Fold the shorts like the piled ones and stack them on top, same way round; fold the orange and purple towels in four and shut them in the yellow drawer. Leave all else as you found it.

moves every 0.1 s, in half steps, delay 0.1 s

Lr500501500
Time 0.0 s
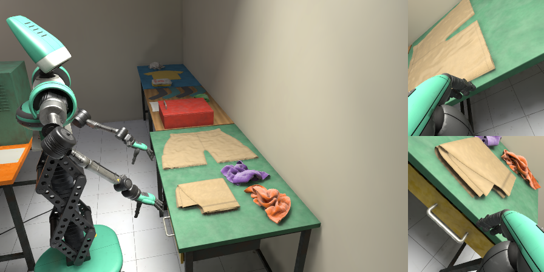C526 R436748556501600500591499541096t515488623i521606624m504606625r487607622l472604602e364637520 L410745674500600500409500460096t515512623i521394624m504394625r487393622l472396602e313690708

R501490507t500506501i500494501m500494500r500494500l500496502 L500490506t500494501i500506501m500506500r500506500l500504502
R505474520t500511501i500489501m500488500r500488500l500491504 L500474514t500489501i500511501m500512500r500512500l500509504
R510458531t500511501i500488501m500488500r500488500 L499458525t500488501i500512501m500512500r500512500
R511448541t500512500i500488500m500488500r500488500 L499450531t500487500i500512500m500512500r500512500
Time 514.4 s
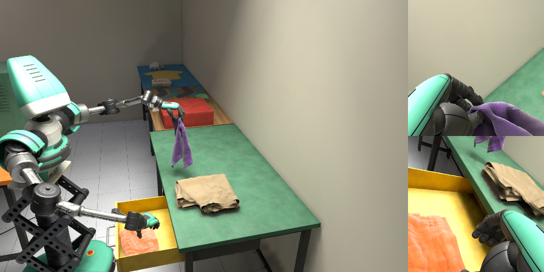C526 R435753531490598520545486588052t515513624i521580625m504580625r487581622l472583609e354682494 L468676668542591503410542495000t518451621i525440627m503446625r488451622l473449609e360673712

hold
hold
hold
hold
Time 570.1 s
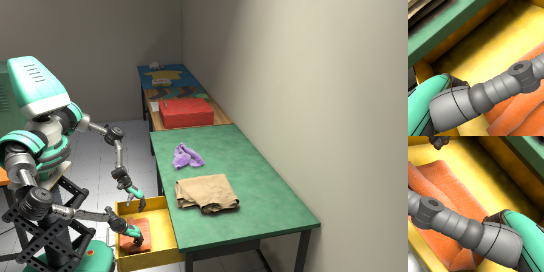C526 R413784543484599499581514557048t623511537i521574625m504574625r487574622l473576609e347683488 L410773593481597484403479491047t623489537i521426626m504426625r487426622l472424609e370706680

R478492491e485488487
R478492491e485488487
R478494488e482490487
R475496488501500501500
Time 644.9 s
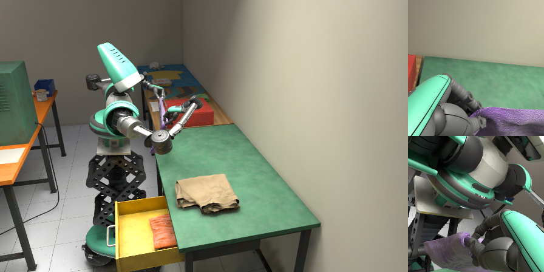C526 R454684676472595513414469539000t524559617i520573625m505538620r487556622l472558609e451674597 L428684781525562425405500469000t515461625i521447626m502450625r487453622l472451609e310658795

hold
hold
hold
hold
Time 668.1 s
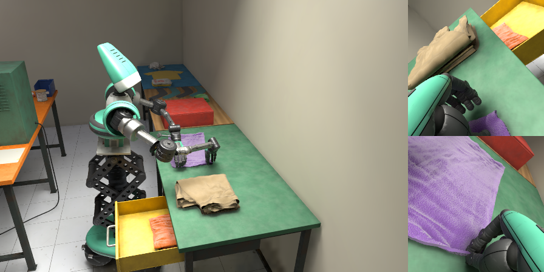C526 R510755689499600506487494599000t515538625i521550625m508551626r488547621l473549610e454693610 L461752677502600491472510596040t515481624i521426626m504426625r487425622l473423609e423699782

hold
L501506501
L501512501
L500514500
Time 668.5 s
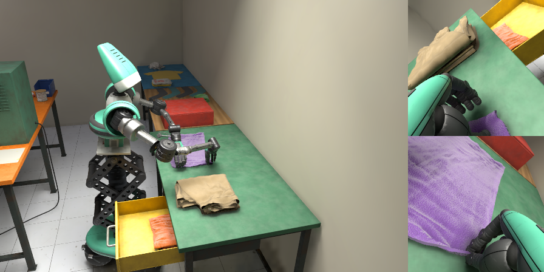C526 R510755689499600506487494599000t515538625i521550625m508551626r488547621l473549610e454693610 L462753677503599490472510595040t515481624i521426626m504426625r487425622l473423609e423699782

L500514500
L501514501
L501512501
L499510501
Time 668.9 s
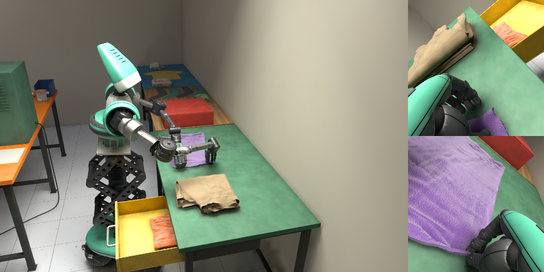C526 R510755689499600506487494599000t515538625i521550625m508551626r488547621l473549610e454693610 L462755677503599490472510595039t515480624i521426626m504426625r487425622l473423609e422700782

hold
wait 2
L500512500t500496501i500506500m500505500r500505500l500506500
L501516501
L500516503i500506500m500505500r500505500l500506500
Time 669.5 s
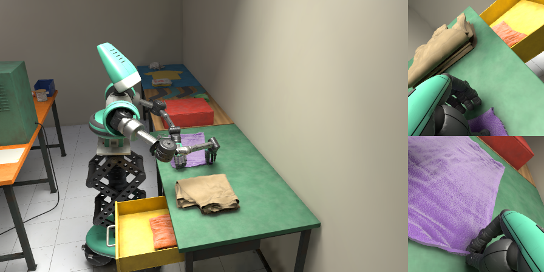C526 R510755689499600506487494599000t515538625i521550625m508551626r488547621l473549610e454693610 L462755677503600491472510596036t515480624i521429626m504428625r487428622l473426609e422700782

L500516503t500499500i500506500m500505500r500505500l500505500
L500516503497500500500t500501500i500506500m500505500r500505500l500505500
L500516503i500506500m500505500r500505500l500505500
L500516506i500506500m500506500r500505500l500505500
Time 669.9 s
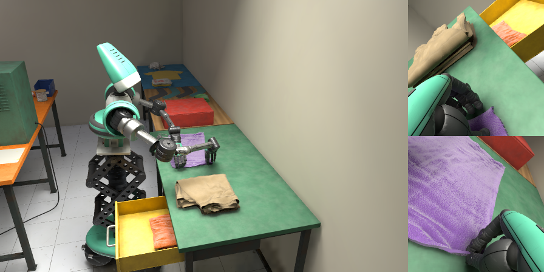C526 R510755689499600506487494599000t515538625i521550625m508551626r488547621l473549610e454693610 L461755677503600491472510595027t515478624i521437626m504435625r487435622l472433609e422700782

L500516506i500506500m500505500r500505500l500505500
L500516506i500506500m500506500r500505500l500504500
L498516504i500507500m500506500r500505500l500504500
L498514504i500507500m500506500r500505500l500504500
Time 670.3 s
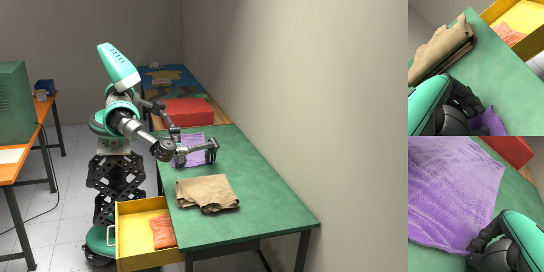C526 R510755689499600506487494599000t515538625i521550626m508551626r488547621l473549610e454693610 L461755678503599490472510595019t515476624i521443626m504441626r487440622l472438609e422700783

L500514506i500507499m500506500r500505500l500504500
L500514506i500507498m500506500r500505500l500504500
L498514507m500506500r500505500l500505500
L498514507t500501501i500502500r500506500l500505500
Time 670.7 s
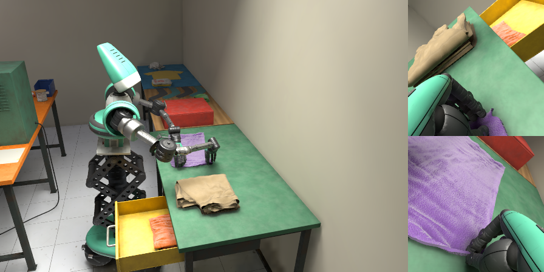C526 R510755689499600506487494599000t515538625i521550626m508551626r488547621l473549610e454693610 L461755679503599490472510595009t515474624i521451625m504448626r487446622l472443609e421700784

L498514507t501487498i499506498m501504498r500506500l500507500
L498514507t502474492i498513494m501507495
L498514507t504464485i497519490m501511494
hold
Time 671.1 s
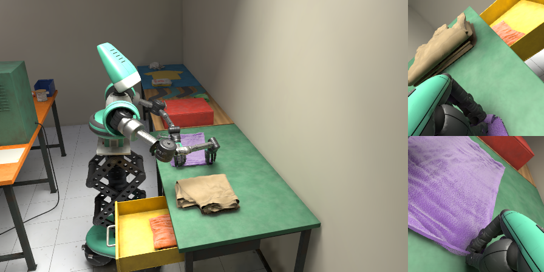C526 R510755689499600506487494599000t515538625i521550626m508551626r488547621l473549610e454693610 L461756680503599490472510595000t515467623i521453625m504453624r487452622l472450609e421700785

Lt505472487m501509496
Lt504475488m501509495
hold
Lt506478489m502507496
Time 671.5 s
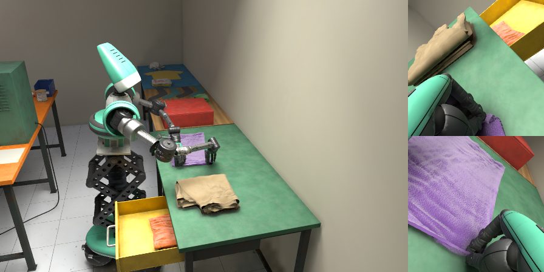C526 R510755689499600506487494599000t515538625i521550626m508551626r488547621l473549610e454693610 L461756680503599490472511595000t513456620i521455624m503455624r487453622l472451609e421701785

Lt506478489
hold
Lm501508496
hold
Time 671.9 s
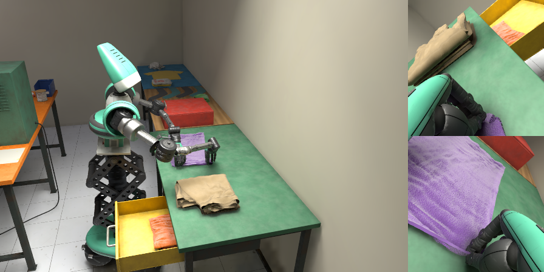C526 R510755689499600506487494599000t515538625i521550626m508551626r488547621l473549610e454693610 L461756680503599489472511595000t513456620i521455624m505455624r487453622l472451609e421701785

hold
hold
R500502500 L499504501
R499496501497500500500 L498498504
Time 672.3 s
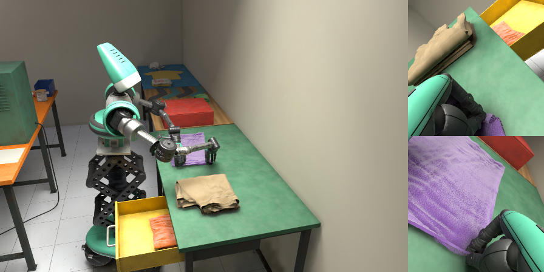C526 R510755689499600505487495599000t515538625i521550626m508551626r488547621l473549610e454693610 L461756680503599490472511595000t513456620i521455624m503455624r487453622l472451609e421701785

R498488504 L498490504t506478489
R498482507497498500500 L498482504m502508495
R498480507496500501500 L500478503
R497480506494500500500 L500478503
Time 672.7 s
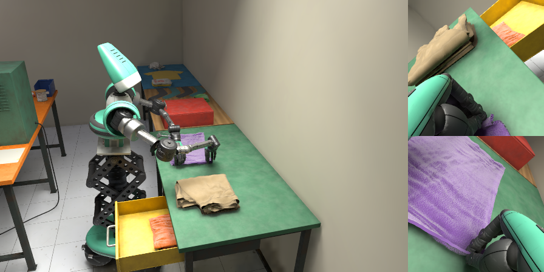C526 R510752690499600503487497599000t515538625i521550626m508551626r488547621l473549610e454692611 L461753681503599490472511595000t513456620i521454624m504454625r487453622l472451609e421699786

R497480506 L500478503
R500480506497500500500 L500478503t505477488m500509495
R500484506497500500500 L500482503
R498488504 L499488501
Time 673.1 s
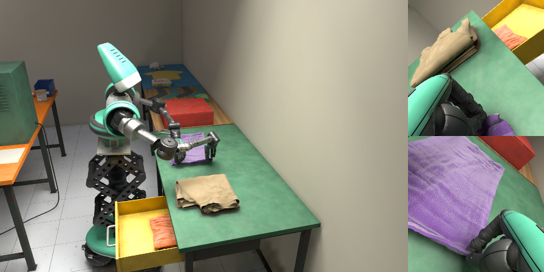C526 R509748691499600500487500599000t515538625i521550626m508551626r488547621l473549610e455690611 L461748681503599490472511595000t514456621i521454624m505454625r487453622l472451609e421698787

hold
Lt505477488
L500500500t504480490i498513493m499504496r500496500l501496500
Lt503488494i499508496m499501497
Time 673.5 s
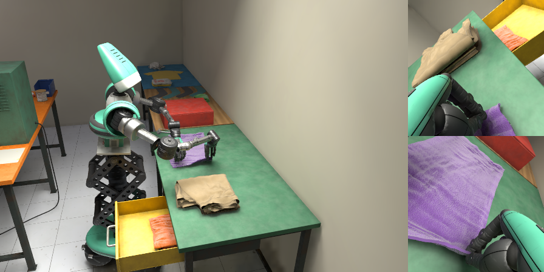C526 R509747691500600500487500599000t515538625i521550626m508551626r488547621l473549610e455690611 L461748681503599490472511595000t514456620i521453625m505454625r487452622l472450609e421697787

Lt502497498i500504498m499499499
Lt501503500i500502499m499498500l500499500
R499496501 L500500497504500502500t500509501i500496501m499492502r500493501l498494501
R499490501 L502500493510500502500t499520503i501483503m498482503r500486501l498486501
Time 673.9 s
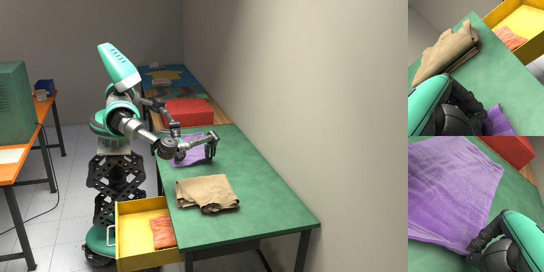C526 R509747691500600500487500599000t515538625i521550626m508551626r488547621l473549610e455690611 L461748681502600491472509596000t513458620i522451625m503450625r487448622l472446609e421697786

R499486501 L505498490514500503500t500525503i502472503m499475502r500481500l498479501
R497484503 L506498489517500506500t500520503i500477501m500482501r500481500l500485500
R496484504 L506498489517500506500i499486499m501488499r500488499l501491499
R494484503 L505500487518500505500t501504501i498496499r500494499l502494499
